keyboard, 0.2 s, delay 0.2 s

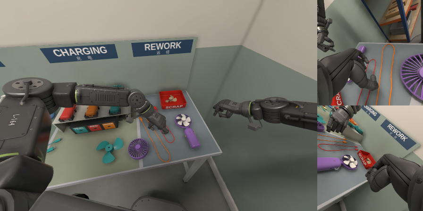R 271 414 346, -24 95 22, -68 -33 65, 0, tips 18 37 68, 15 40 104, 5 36 62, -8 33 56, -19 33 50. L -4 471 286, 1 100 1, -93 0 37, 23, tips 13 -14 91, 13 -65 91, 5 -36 62, -8 -34 55, -18 -33 50. Base. Camera 530, 0 71 70, 100 0 0

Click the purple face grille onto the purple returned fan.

L> a28 s19 e3
